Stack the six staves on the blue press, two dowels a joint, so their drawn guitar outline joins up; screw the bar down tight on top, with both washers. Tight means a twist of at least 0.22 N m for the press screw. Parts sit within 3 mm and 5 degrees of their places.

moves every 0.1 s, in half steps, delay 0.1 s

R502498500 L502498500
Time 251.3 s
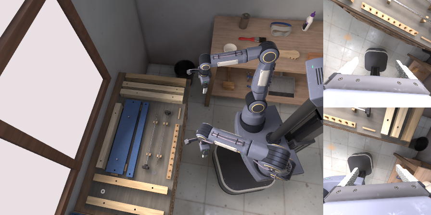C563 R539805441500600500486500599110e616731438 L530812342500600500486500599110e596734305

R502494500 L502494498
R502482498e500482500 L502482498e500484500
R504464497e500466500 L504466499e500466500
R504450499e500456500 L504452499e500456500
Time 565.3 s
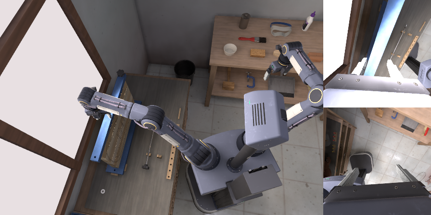C563 R641782435500600500597500525110e647709358 L398768374500600500600500505060e471725351

L501498492500498500480
L497500480500492500500
L492502467500482500500
L485504446500472500500
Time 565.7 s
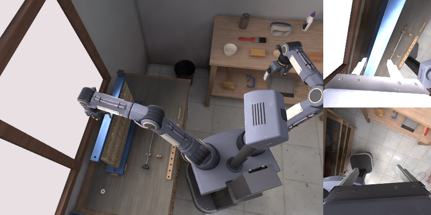C563 R641782435500600500597500526110e647709358 L397768373500600500600500507060e471725350

L479508432500464500500
L478508424500460500500
L478508422500460500500
L478508422500460500500
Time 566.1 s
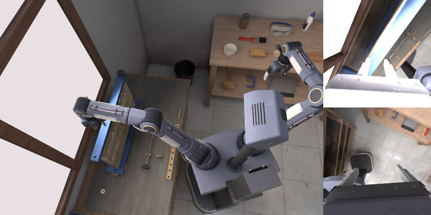C563 R641782435500600500597500526110e647709358 L393770360500600500595500531041e469725347

L476508424500460502500
L476508424500460502500
L478506422500460500500
L478508424500460500500
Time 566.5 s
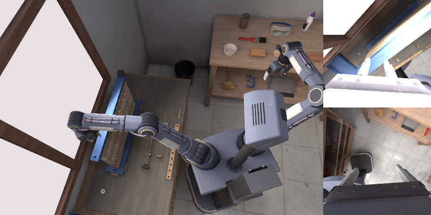C563 R641782435500600500597500526110e647709359 L387772344500600500582500558041e465727342

L476508424500460500500
L478508424500460500500
L478508424500460500500
L478508426500460500500
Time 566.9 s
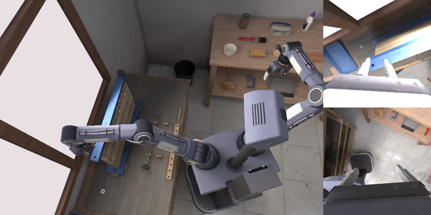C563 R641782435500600500597500526110e647709359 L382774328500600500561500579041e458733336

L476510426500460502500
L476518424500460502500
L478530424500462500500
L481558432500466500500
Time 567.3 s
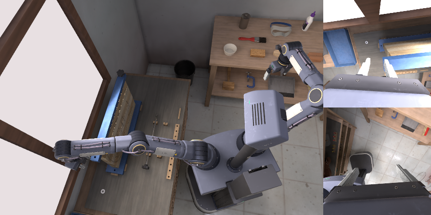C563 R641782435500600500597500526110e647709359 L377776313500600500536500593041e450743326

L485584444500470500500
L491598465500480500500
L495608474498486500500
L495610480498490502500e491510525
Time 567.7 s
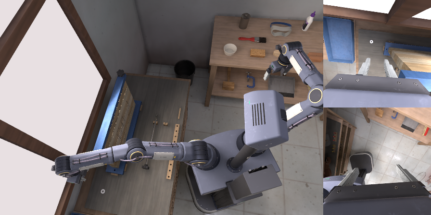C563 R641782435500600500597500526110e647709358 L373793301500600500515499599040e447749322

L495610480500490502500e488524518
L495610480500490500500
L497612480500490500500
L498612482498490500500
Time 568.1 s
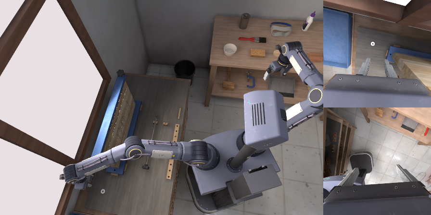C563 R641782435500600500597500526110e647709358 L372817297500600500507500600040e444754325

L496612482498490502500
L496612482500492502500
L495610480500492502500
L497612480500490500500
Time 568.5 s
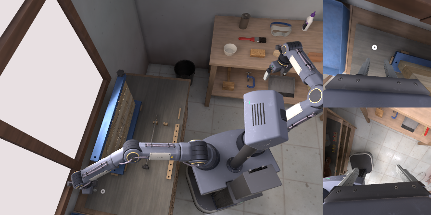C563 R641782435500600500597500526110e647709358 L370841294500600500500500600040e441764323

L496598484500490500500
L498576488
L499552492500496502500
L499522496
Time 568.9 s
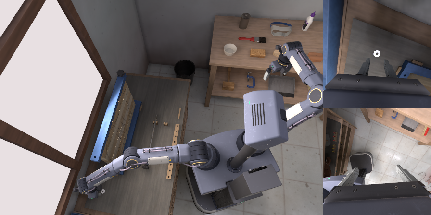C563 R641782435500600500597500526110e647709358 L369862290501600500494500600040e438779319

hold
L502498498
hold
hold
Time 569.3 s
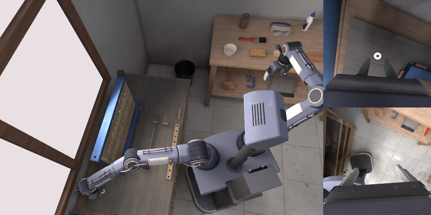C563 R641782435500600500597500525110e647709358 L369865290500600500493500600040e438782318

hold
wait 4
L502512502
L502528502
L502540502
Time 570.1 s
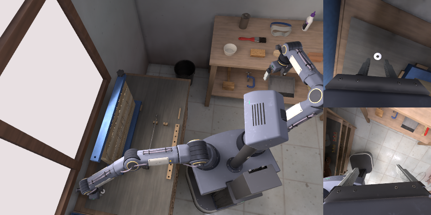C563 R641782435500600500597500526110e647709358 L369867290500600500493500600040e438782318

L500540500
L502534502
L502524502
L502510500
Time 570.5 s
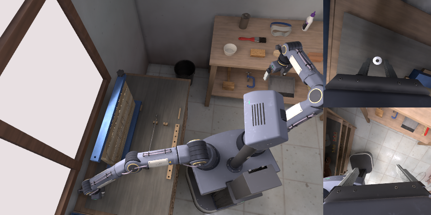C563 R641782435500600500597500526110e647709358 L369876290500600500493500600040e438789317

hold
hold
L502500500
L502500500500500500497
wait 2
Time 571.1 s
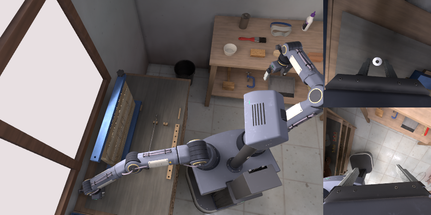C563 R641782435500600500597500526110e647709358 L369876290500600500493500600041e438790316

hold
L502500500500500500497
hold
L502500500500500500497
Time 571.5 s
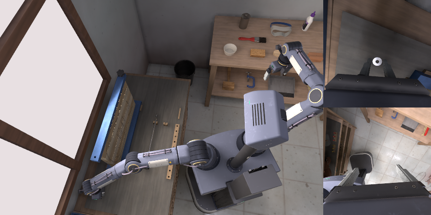C563 R641782435500600500597500526110e647709358 L369876290500600500493500600034e438790316

hold
L502500500500500500497
hold
L502500500500500500497
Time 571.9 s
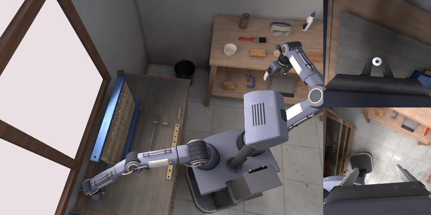C563 R641782435500600500597500526110e647709358 L369876290500600500493500600028e438790316

hold
L502500500500500500497
hold
L502498500
L502490500
L502480500
L502464500
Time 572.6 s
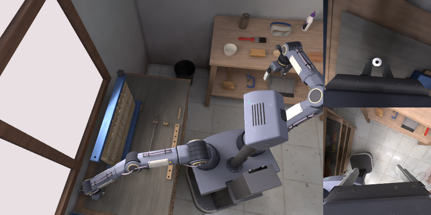C563 R641782435500600500597500526110e647709358 L369876290500600500493500600026e438790317

L502454500
L502456500
L502470500
L502484500
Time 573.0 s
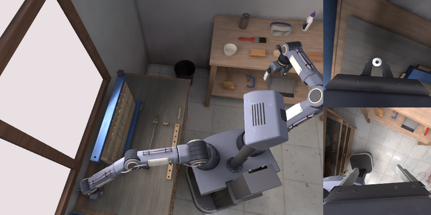C563 R641782435500600500597500526110e647709358 L369868290500600500493500600026e438784318

hold
hold
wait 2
L502482500
L504462501e500476514
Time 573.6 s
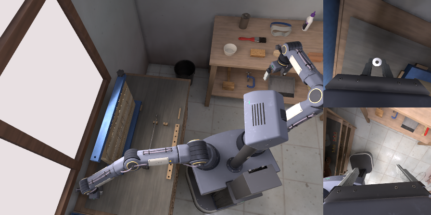C563 R641782435500600500597500526110e647709358 L369867290500600500493500600026e438782318

L505430505
L507408509
L507390509500502500500
L507388509
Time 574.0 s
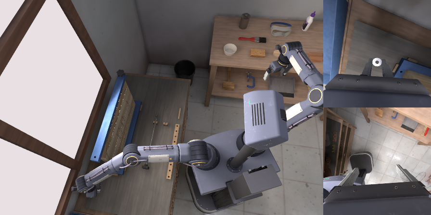C563 R641782435500600500597500526110e647709358 L370851291500600500493500600026e439773322

L507388507
L507386509
L507386509500502500500
L507384509
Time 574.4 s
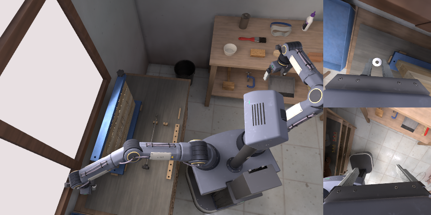C563 R641782435500600500597500526110e647709358 L371828293500600500494500600026e442760323

L507388509
L507388509
L510390515500502498500
L513390521500504500500
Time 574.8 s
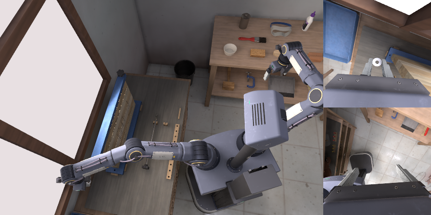C563 R641782435500600500597500526110e647709358 L372804296500600500495500600026e445752322

L518394528502504500500
L523396537502506500500
L529408553500508500500
L535420568500508500500
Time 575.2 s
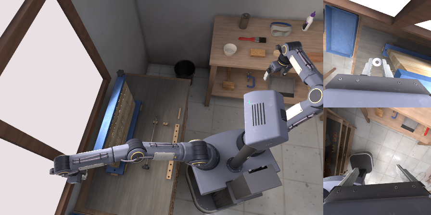C563 R641782435500600500597500526110e647709358 L375783302500600500499500600026e448748320

L543446581500510498500
L547470583500510498500e554428574
L539486565500510500500e548444558
L526490543
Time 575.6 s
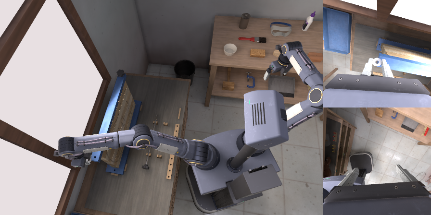C563 R641782435500600500597500526110e647709358 L383773319500600500506500600026e456734332

L513496519
hold
L502498498
hold
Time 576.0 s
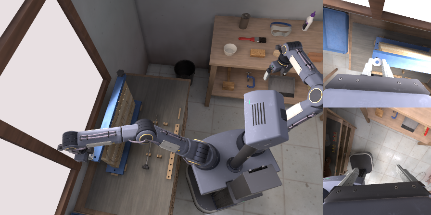C563 R641782435500600500597500526110e647709358 L386772323500600500507500600026e461730336

hold
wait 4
L506510499
L510524499
L510530497
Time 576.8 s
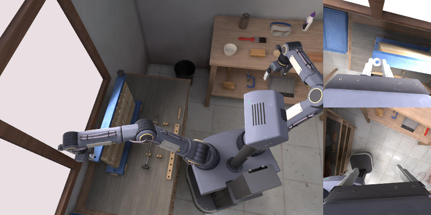C563 R641782435500600500597500526110e647709358 L386774323500600500507500600026e461729337

L508528497
L506522499
L504516499
L502506498
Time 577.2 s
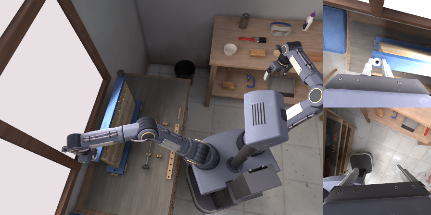C563 R641782435500600500597500526110e647709358 L387780323500600500507500600026e464727338

L502502498500502500515
L502500498500502500514
hold
hold
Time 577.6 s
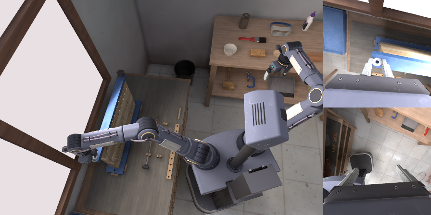C563 R641782435500600500597500526110e647709358 L387780323500600500508500600035e464727338

hold
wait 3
L502484500
L504470499500496500526
L520466497498486500500
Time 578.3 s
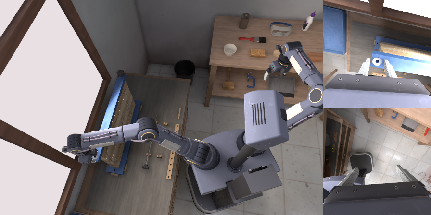C563 R641782435500600500597500526110e647709358 L387779323500600500508500600040e464728338

L536472497496474499500
L546486500496466499500
L549496502496464499500
L550504499496462497500
